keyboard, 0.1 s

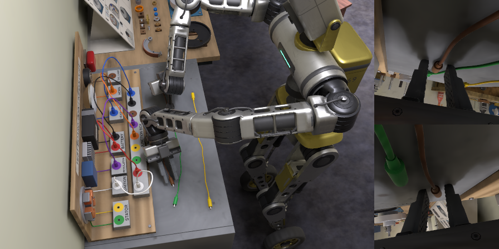R -124 1159 1052, -33 67 67, -90 0 -45, 23. L -67 1159 638, 28 67 -69, 93 0 37, 23. Base. Camera 1174, -1 81 59, 100 1 0

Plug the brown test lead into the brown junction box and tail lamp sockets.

R> x23 L> x23
